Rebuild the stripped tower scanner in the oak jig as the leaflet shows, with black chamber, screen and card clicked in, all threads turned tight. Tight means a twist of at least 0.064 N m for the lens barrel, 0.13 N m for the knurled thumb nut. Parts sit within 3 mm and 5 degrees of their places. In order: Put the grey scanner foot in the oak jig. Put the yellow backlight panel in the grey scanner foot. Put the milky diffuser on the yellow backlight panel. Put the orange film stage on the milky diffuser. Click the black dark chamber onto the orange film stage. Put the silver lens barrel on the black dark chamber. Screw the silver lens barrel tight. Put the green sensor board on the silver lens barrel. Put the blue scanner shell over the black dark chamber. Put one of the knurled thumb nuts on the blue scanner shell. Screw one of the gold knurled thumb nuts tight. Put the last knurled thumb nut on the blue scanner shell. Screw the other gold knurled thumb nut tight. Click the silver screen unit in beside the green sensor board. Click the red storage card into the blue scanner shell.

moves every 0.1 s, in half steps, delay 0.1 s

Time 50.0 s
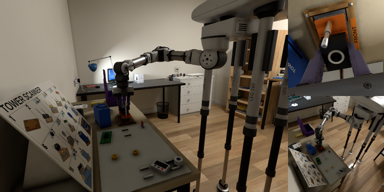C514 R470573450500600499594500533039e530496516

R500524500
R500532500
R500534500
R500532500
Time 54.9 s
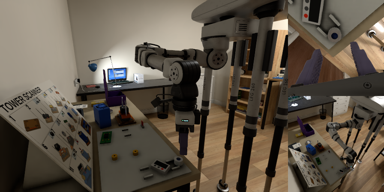C514 R528572353501600500518499598049e501497438

R490512503498500499493
R484526502
R486540502500500500500
R492548502
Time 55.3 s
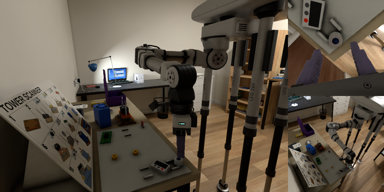C514 R526576354501600499518500598048e501499439

R494540502e499528498
R498528501
R500516500
hold
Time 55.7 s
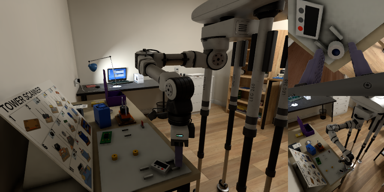C514 R525584354501600500518500598042e501504439

R500502500
hold
hold
hold
R500500500500500500495
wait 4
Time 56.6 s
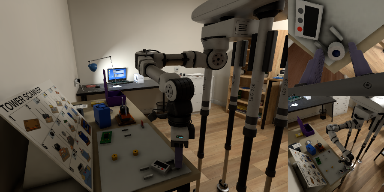C514 R525584354501600500518500598039e501505439

R500500500500500500495
hold
R500500500500500500495
hold
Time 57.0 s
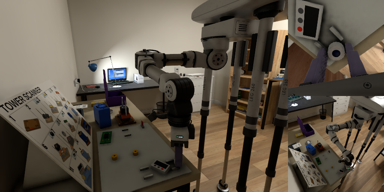C514 R525584354501600500518500598027e501505439

R500500500500500500495
hold
R500500500500500500495
R501488502
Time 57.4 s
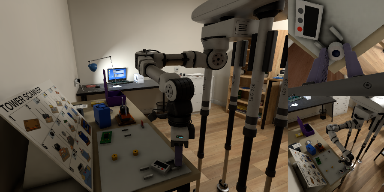C514 R525584354501600500518500598026e501505439

R499466504
R493442514500498500500
R483426529500494500500
R470428549500490500500
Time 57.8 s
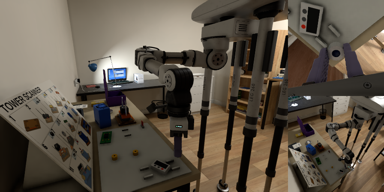C514 R524575356501600499517500598026e501501441

R460446568500486500500
R453462581502484499500
R448472586502484499500
R449476588502484499500
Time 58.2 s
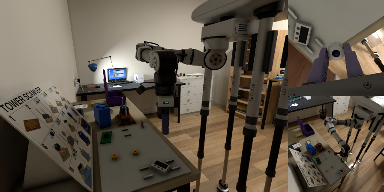C514 R515564371501600500507500600026e501494457

R449478588500482500500
R449478588500482500500
R447478589502484499500
R446478587502484499500
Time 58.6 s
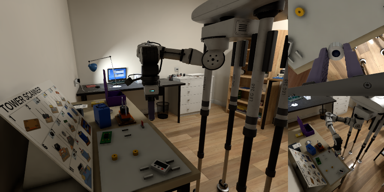C514 R504559391501600500494501600026e506491478

R448476586500482500500
R449476588500482500500
R447478589501484502500
R447478589502484501500
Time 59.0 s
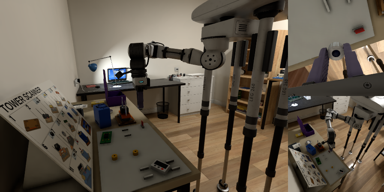C514 R493554410501600499481501598026e514490495

R448478586502482499500
R448476586500482500500
R449476588500484500500
R449484588502484499500
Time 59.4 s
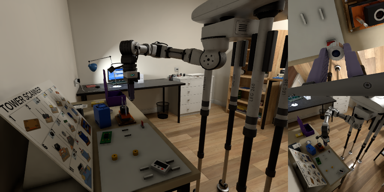C514 R480548432501600500467501594026e525490510

R448500586502482499500
R453526574501484502500
R465556557501488502500
R478566535
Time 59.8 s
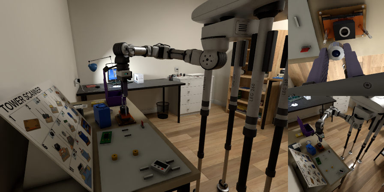C514 R472551447501600500458500591026e529492515

R490556515500498500500
R497536505
R500518500
hold
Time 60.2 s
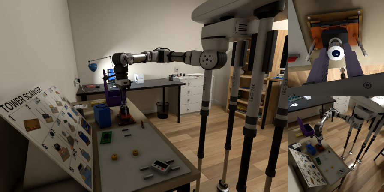C514 R470562450501600500456500590026e530499516

hold
R500500500
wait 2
R499510498
R499518498
R499520498
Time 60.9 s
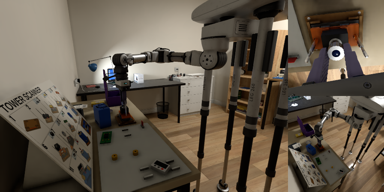C514 R470564450501600501456500590026e530500516

R499516498
hold
R500502500
hold
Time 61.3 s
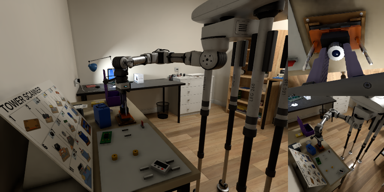C514 R470566450501600500456500590026e529501516

hold
R500502500500544500500
R500502500500588500500
R500502500500604500500
R500502500500604500500
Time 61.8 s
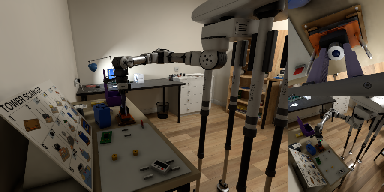C514 R470566450501600500486500599026e529500516

R500502500500606500500e503502503
R500502500500606500500
R500500500500606500500
R500500500500606500500
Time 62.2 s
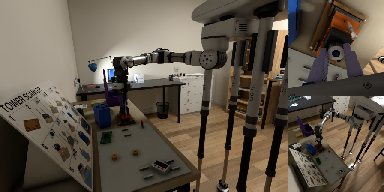C514 R470566450501600499560500580026e530500516

R500502500500606500500
R501502502500606500500
R501502502500606500500e503502503
R500500500500604500500
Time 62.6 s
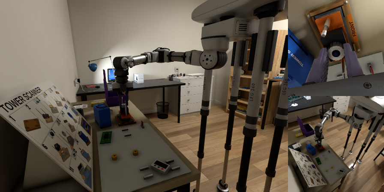C514 R470566450500600499599500513026e530498517

R500500500500604500500
R500500500500606500500
R500500500500606500500
R500500500500606500500
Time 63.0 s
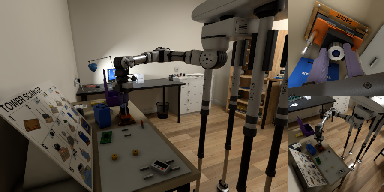C514 R470566450499600499579500439026e530497517

R500500500500606500500
R500500500500606500500e499496498
R500502500500606500500
R500500500500606500500
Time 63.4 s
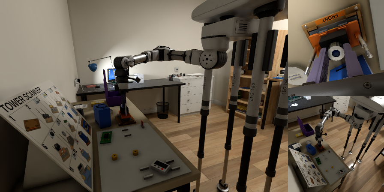C514 R470566450499600500513500401026e530496516

R500500500500606500500
R499500498500604500500e497494497
R499500498500604500500
R499500498500606500500
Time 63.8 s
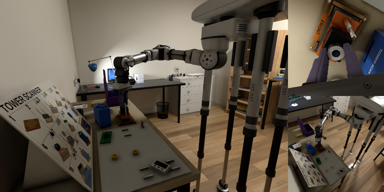C514 R470566450499600501439500421026e530494516

R500500500500606500500
R500500500500606500500e500498500
R500500500500604500500
R500500500500596500500
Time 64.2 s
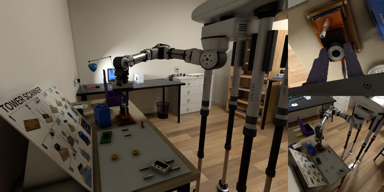C514 R470566450500600501401500488026e530492515

R500500500500562500500
R500500500500524500500
R500500500500506500500
hold
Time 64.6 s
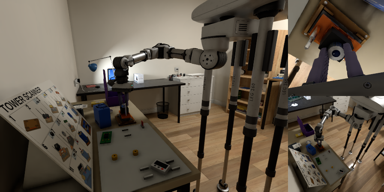C514 R470566450500600501406500534026e529491515

hold
R500500500500500500510
hold
hold
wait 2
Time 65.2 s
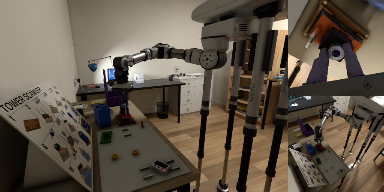C514 R470566450500600501406500535032e529491515

hold
R500500500500492500500
R500502500500456500500
R500502500500420500500
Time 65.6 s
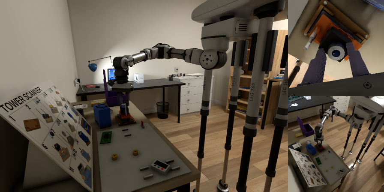C514 R470566450500600501406500533036e529491515

R500502500500402500500
R500502500500398500500
R500502500500396500500
R500504500500396500500
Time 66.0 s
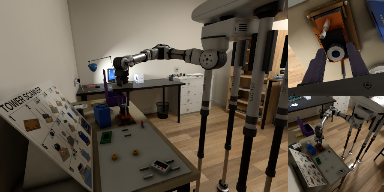C514 R470567450500600501409500458036e530493515

R501504502500398500500
R501502502500398500500
R500500500500396500500
R500500500500396500500
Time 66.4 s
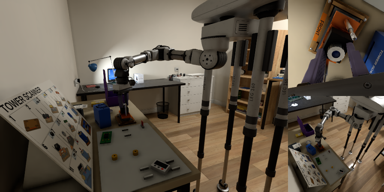C514 R470567450499600500455500411036e530495516

R500500500500398500500
R500500500500398500500
R500500500500398500500
R500500500500398500500
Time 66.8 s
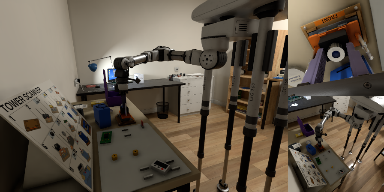C514 R470567450499600500530500405036e530496516

R500500500498396501500e503516505
R501500502498396501500
R501500502500398500500
R498500501500398500500
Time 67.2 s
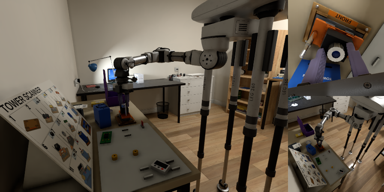C514 R470567450500600499592500461036e531498517

R498500499500398500500
R500500500500398500500
R500500500500396500500
R500500500500396500500
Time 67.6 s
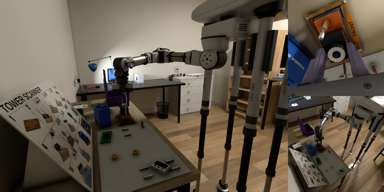C514 R470567450501600499593500536036e530499517

R500500500500398500500
R500500500500404500500
R500500500500440500500
R500500500500478500500
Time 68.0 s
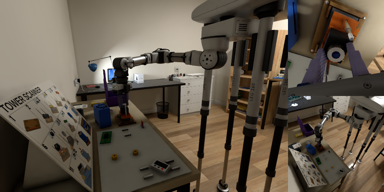C514 R470567450501600499547500588036e530500516

hold
hold
R500500500500502500495
hold
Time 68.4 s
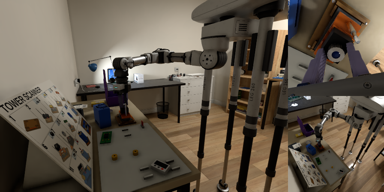C514 R470567450501600499544500590036e530500516

hold
hold
R500500500500500500495
hold
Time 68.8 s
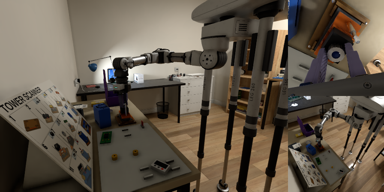C514 R470567450501600499544500590027e530500516

R500500500500500500495
hold
R500500500500506500500
R500500500500542500500
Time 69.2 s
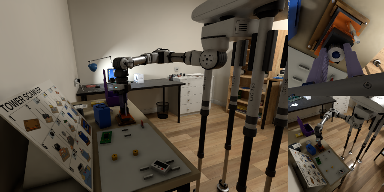C514 R470567450501600499545500589027e530500516

R500500500500582500500
R500500500500600500500e500502500
R500500500500602500500
R500500500500602500500
